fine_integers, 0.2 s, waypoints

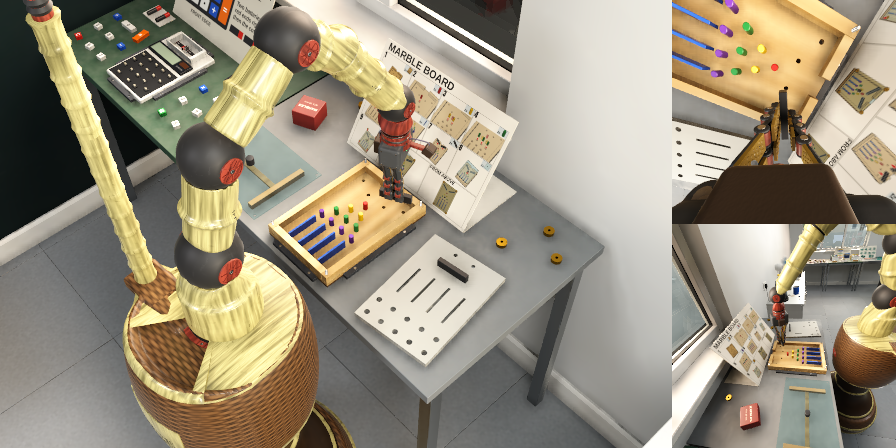R 548 8 92, 0 -1 -100, 92 39 0, 11. Camera -386 -840 1499, 42 48 -77, 71 -70 -5
54827,771,9189,17358,26111,-66,1081

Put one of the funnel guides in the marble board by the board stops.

54894,2110,7100,17092,26373,52,0
